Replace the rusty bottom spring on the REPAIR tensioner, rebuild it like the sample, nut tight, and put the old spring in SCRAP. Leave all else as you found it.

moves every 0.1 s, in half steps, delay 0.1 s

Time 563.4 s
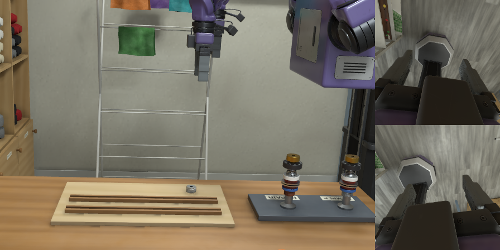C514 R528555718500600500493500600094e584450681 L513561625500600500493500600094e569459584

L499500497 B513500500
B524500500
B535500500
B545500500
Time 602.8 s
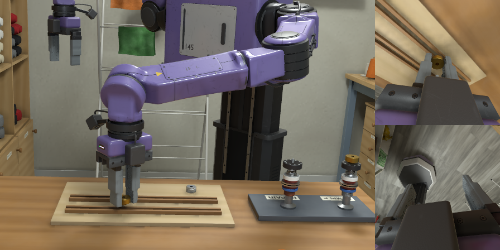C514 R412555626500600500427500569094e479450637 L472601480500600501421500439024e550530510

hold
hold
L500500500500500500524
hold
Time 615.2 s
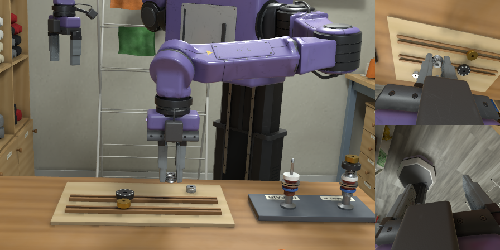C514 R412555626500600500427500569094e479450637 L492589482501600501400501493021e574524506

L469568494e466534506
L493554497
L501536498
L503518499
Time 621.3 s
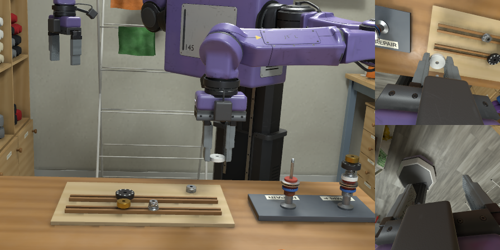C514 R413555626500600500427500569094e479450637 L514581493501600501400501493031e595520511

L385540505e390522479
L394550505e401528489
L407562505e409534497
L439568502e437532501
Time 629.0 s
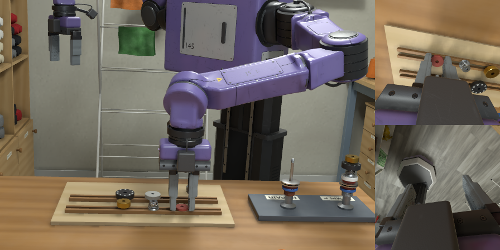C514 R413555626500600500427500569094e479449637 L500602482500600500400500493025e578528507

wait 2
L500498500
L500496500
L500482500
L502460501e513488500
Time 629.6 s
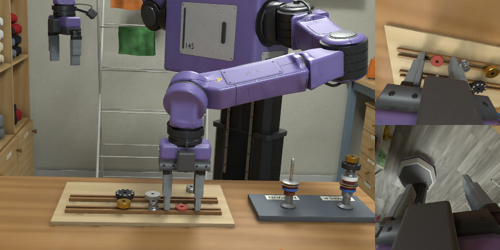C514 R413555626500600500427500569094e479449637 L500602482500600500400500493048e578528507

L519438502e532480502
L547426509e558474508
L577426514e581474516
L600436518
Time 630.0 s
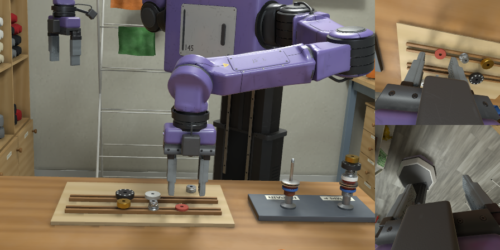C514 R412555626500600500427500569094e479450637 L503592482500600500400500493048e583524507

L610444521
L612448520
L611450522
L611450522
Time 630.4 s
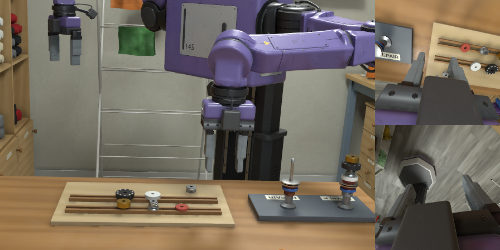C514 R413555626500600500427500569094e479450637 L522581485500600499400500493048e601520513

L613450522
L614450521
L604474518
L585514516
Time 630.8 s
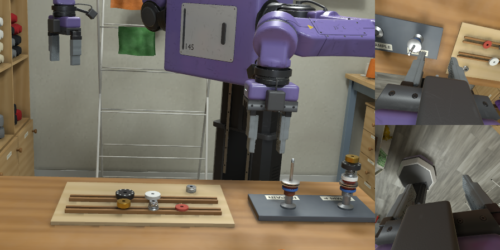C514 R413555626500600500427500569094e479450637 L540573489499600500400499493048e618518525

L557558511
L529586505
L509590500
L500580500
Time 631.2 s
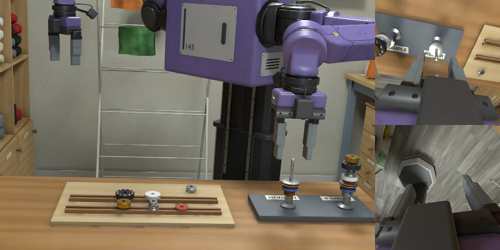C514 R413555626500600500427500569094e479450637 L554577491500600500400500493048e626518534

L500554500
L501528503
hold
hold
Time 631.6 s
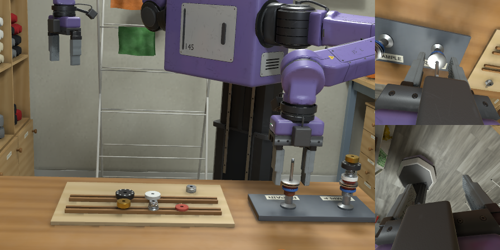C514 R413555626500600500427500569094e479450637 L554591491500600500400500493048e625518532

L500500500
hold
L500500500500500500460
L500500500500500500460
L500500500500500500460
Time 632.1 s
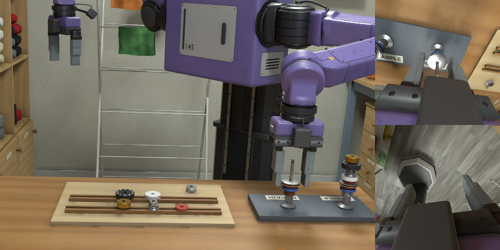C514 R413555626500600500427500569094e479450637 L554591491500600500400500493040e625518532

hold
L500484500
L500456500
L500426500
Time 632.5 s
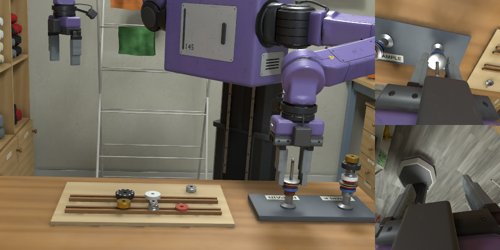C514 R413555626500600500427500569094e479450637 L554589491500600500400500493035e625518533

L500406500
L484414501
L456440504
L425476504
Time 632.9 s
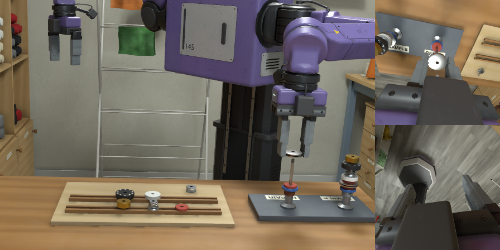C514 R413555626500600500427500569094e479450637 L553574492500600500400500493035e626518534

L404510506
L393532507
L389542510
L391544511e416512443
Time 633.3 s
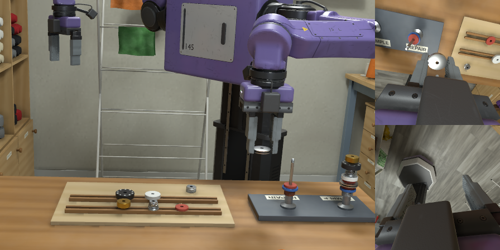C514 R412555626500600500427500569094e479450637 L536576492501600501400501493035e616518523

L392542509e412516447
L390542508e405520453
L388542507e402520458
L395552508
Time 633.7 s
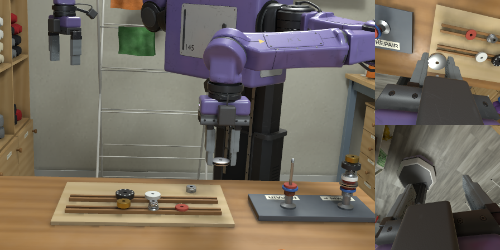C514 R413555626500600500427500569094e479450637 L516583494501600501400501493035e600520513

L405562508
L430570507
L461570504
L487560500
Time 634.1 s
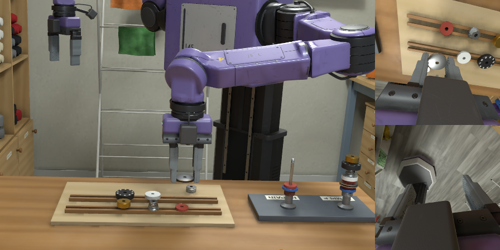C514 R412555626500600500427500569094e479450637 L500595495501600501400501493035e583524508

L498544499e495522502
L501526498
L500512500
hold
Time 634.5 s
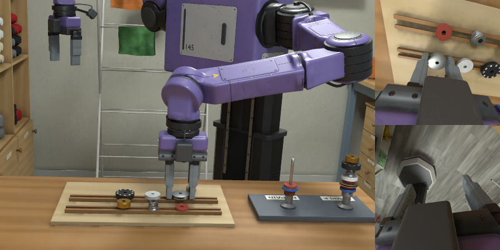C514 R413555626500600500427500569094e479450637 L500602495500600500400500493035e580528507

hold
hold
L500500500500500500513
L500498500
hold
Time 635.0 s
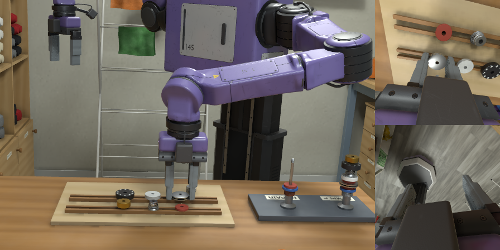C514 R413555626500600500427500569094e479450637 L500602495500600500400500493046e580528508

hold
hold
L500498500
L500492500
L502472501
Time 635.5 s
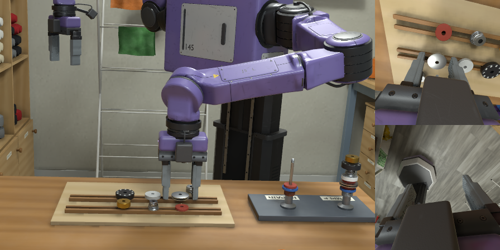C514 R413555626500600500427500569094e479450637 L499602495500600500400500493048e580528508

L509448500
L534430498
L562424494
L591432494
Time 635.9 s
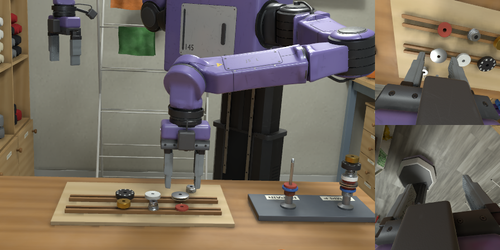C514 R412555626500600500427500569094e479450637 L501594495500600500400500493048e583525508

L605440492500500500500
L614448492
L614450492
L614450492
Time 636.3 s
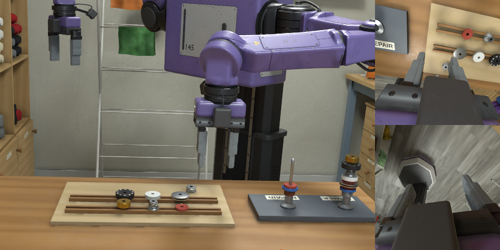C514 R413555626500600500427500569094e479450637 L516584494499600499400499493048e601520513

L614450492
L614450492
L612458493
L596492492e560496559
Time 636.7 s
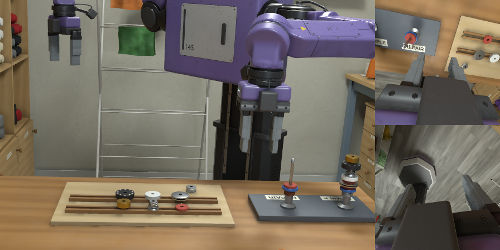C514 R413555626500600500427500569094e479450637 L539574492499600499400499493048e618518524

L573536495e543496545
L544578496e522498524
L519596498e505502504
L505592498
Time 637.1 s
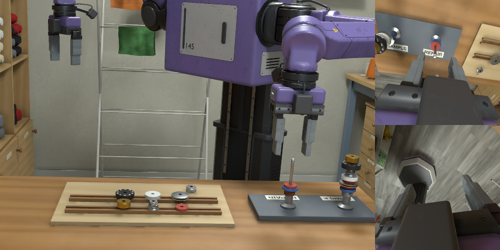C514 R413555626500600500427500569094e479449637 L553575491499600500400499493048e626518534

L500574500
L499544502
L499518502
hold
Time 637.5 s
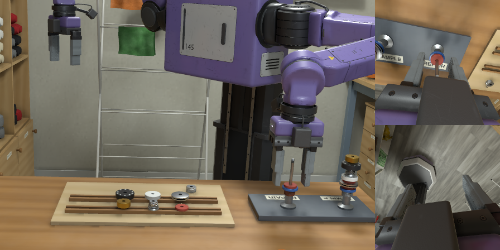C514 R413555626500600500427500569094e479450637 L554591491500600500400500493048e625518532

L500500500
hold
L500500500500500500460
L500500500500500500460
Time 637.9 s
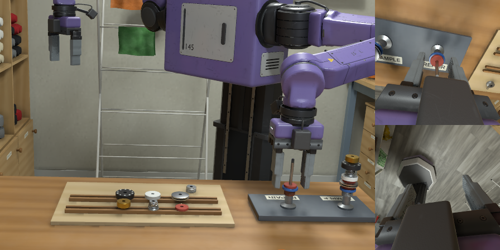C514 R413555626500600500427500569094e479450637 L554592491500600500400500493048e625518532

L500498500500500500472
hold
L500494500
L500468500
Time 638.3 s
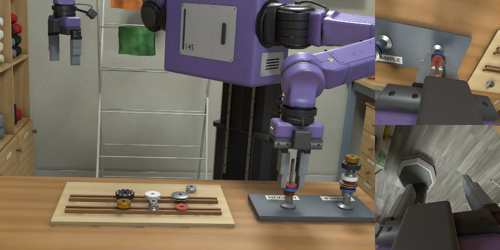C514 R413555626500600500427500569094e479450637 L554592491500600500400500493025e625518532

L500438500
L499410502
L496402500
L474424494
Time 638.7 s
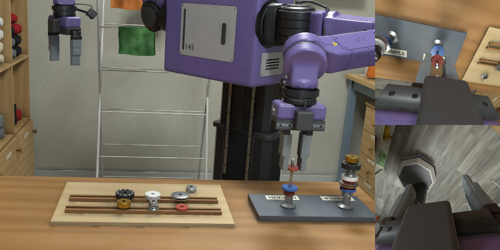C514 R413555626500600500427500569094e479450637 L554580491500600500400500493025e626518534

L446458488
L420502482
L406532478
L402550478
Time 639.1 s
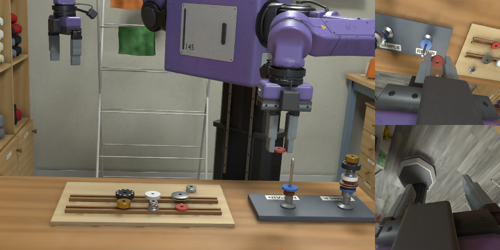C514 R413555626500600500427500569094e479450637 L546573490500600500400500493025e621518528

L401554480
L401554480
L404556479
L412566481e420524462
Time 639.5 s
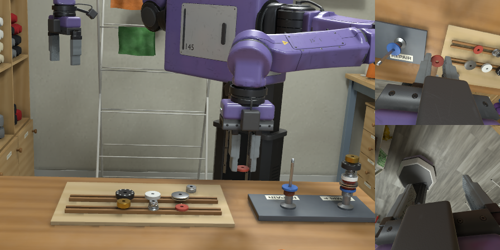C514 R413555626500600500427500569094e479450637 L527583485501600501400501493025e606519516

L428576484e431530472
L454576489e452530484
L478568494
L494550499
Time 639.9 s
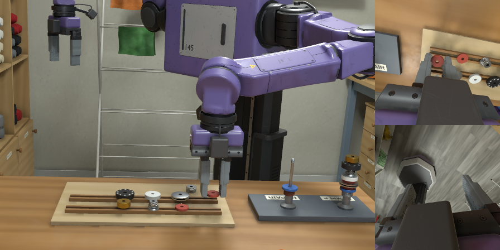C514 R412555626500600500427500569094e479450637 L515596482501600500400501493025e593524510

L500534500
L502516501
L502508501
hold
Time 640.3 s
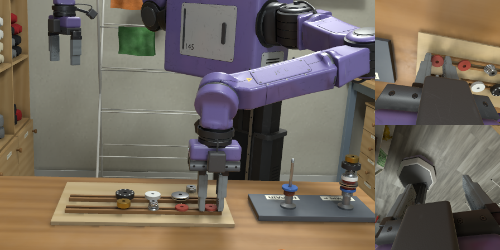C514 R413555626500600500427500569094e479450637 L514602482500600500400500493025e591526510

hold
hold
L500498500500500500523
hold
hold
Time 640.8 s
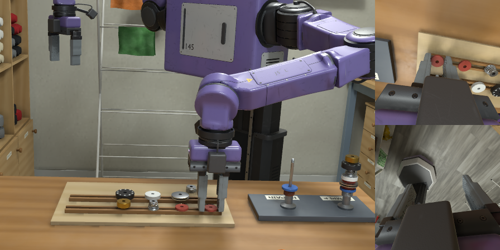C514 R413555626500600500427500569094e479450637 L514602482500600500400500493026e591526510

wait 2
L500498500
L500484500
L502460501
L516436503
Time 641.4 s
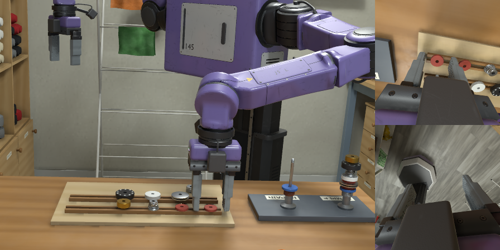C514 R413555626500600500427500569094e479450637 L514601482500600500400500493048e591525510

L540420510
L567420516
L588426519
L600434523
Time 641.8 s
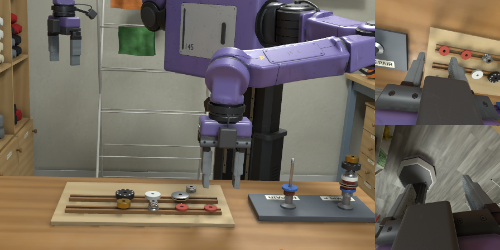C514 R412555626500600500427500569094e479450637 L519590483500600500400500493048e599521512

L604436523
L603438524
L603438524
L594462522
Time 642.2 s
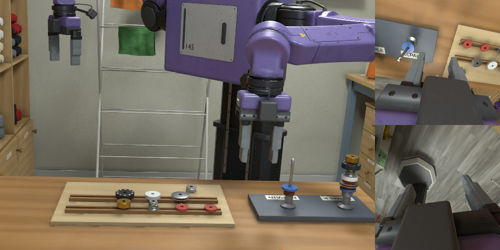C514 R413555626500600500427500569094e479450637 L539577488499600499400499493048e615518522

L578504517
L554546512
L529570505
L509576500
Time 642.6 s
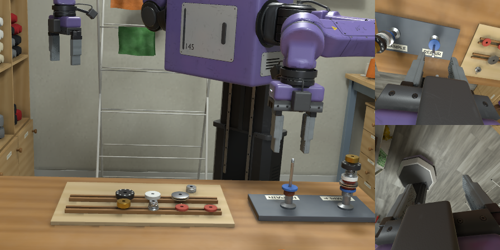C514 R413555626500600500427500569094e479450637 L553575491499600500400499493048e626518533

L500576500
L500568500
L502554501
L500534500
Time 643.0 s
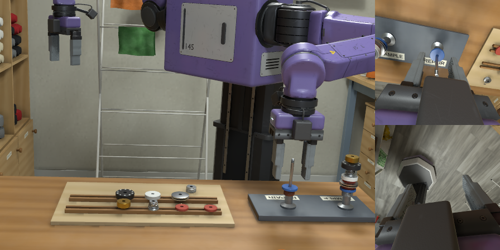C514 R412555626500600500427500569094e479450637 L554589491500600500400500493048e626519533

hold
hold
L500500500
hold
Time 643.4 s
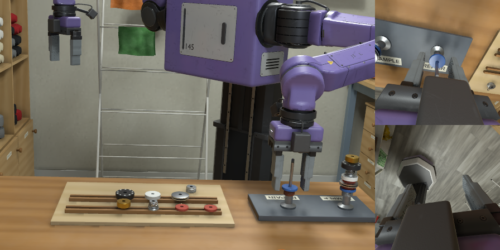C514 R413555626500600500427500569094e479450637 L554593491500600500400500493048e625519532

hold
L500500500500500500460
L500500500500500500460
L499500502500500500469
hold
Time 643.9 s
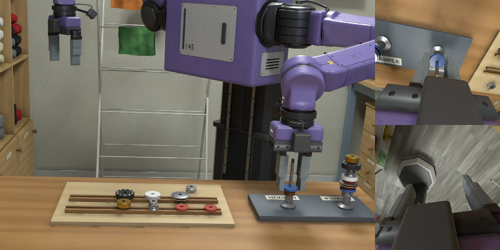C514 R413555626500600500427500569094e479450637 L554593491500600500400500493031e625519532

L500482500
L500450500
L500414500
Re500502500 L499392502e508488511
L486404502
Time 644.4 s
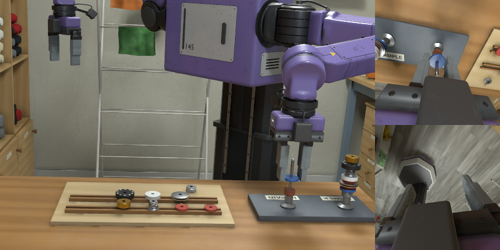C514 R413555626500600500427500569094e479450637 L554586491500600500400500493031e626519533

L460438505
L430482509
L412518509
L402542511
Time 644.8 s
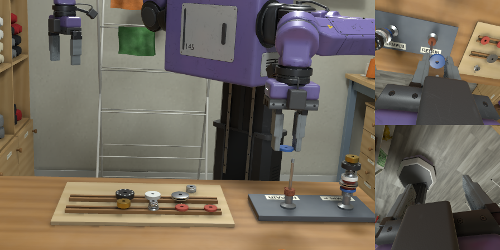C514 R413555626500600500427500569094e479450637 L550573492500600500400500493031e623517530

L399550512
L400554515
L401554513
L406560511
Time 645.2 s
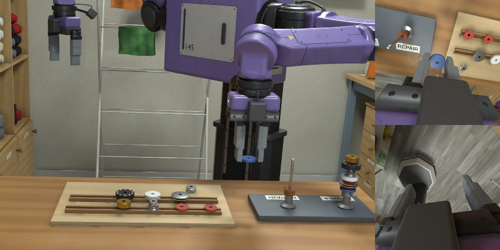C514 R413555626500600500427500569094e479450637 L530581494501600500400501493031e610519519

L416570509
L438576509e439530475
L466572506
L488558501
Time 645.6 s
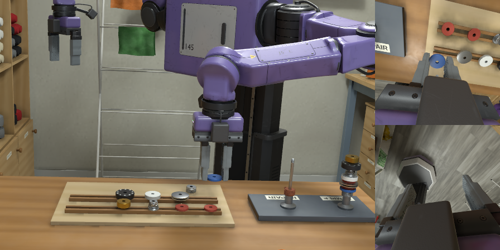C514 R412555626500600500427500569094e479450637 L515593496501600500400501493031e596522511

L500542500
L500524500
L500512500
hold
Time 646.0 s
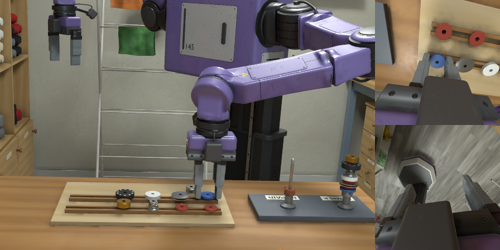C514 R413555626500600500427500569094e479450637 L514601496500600500400500493031e593525511

hold
hold
L502500501500500500517
hold
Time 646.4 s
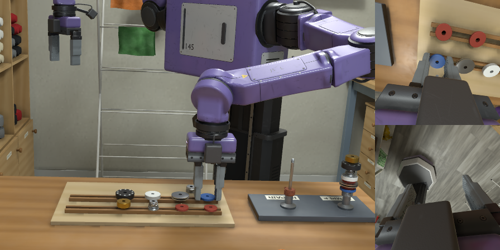C514 R413555626500600500427500569094e479450637 L514602496500600500400500493031e593526511

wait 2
L500498500
hold
L500492500
L500472500
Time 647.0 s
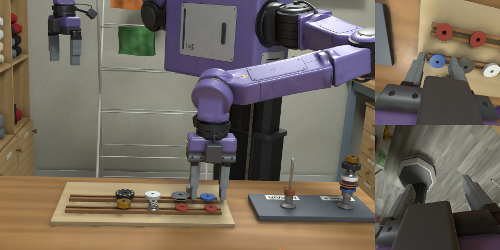C514 R413555626500600500427500569094e479450637 L514602496500600500400500493048e594525511

L504446500
L528426498
L556420493
L582424490
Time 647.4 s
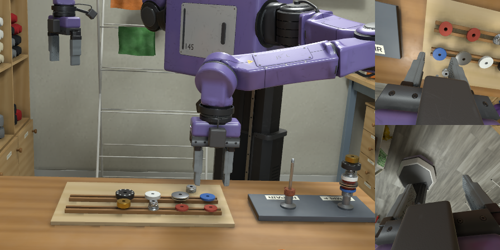C514 R412555626500600500427500569094e479450637 L515594496500600500400500493048e596523511

L596430488
L603434487
L605436488
L605438488
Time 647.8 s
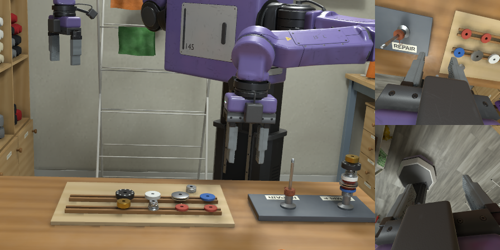C514 R413555626500600500427500569094e479450637 L533579494499600500400499493048e611518519

L603446489
L589484489
L570526491
L540564495
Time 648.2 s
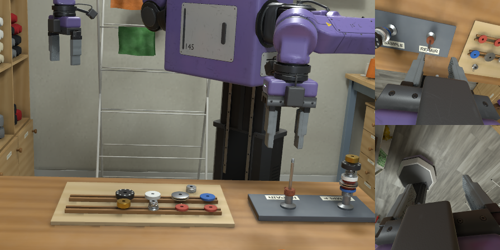C514 R413555626500600500427500569094e479450637 L551572492499600500400499493048e624518531

L519580498
L503586499
L500584500
L500570500
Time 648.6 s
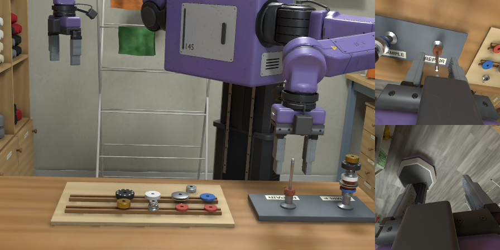C514 R413555626500600500427500569094e479450637 L554587491500600500400500493048e626518533

L502554501
L500530500
hold
hold
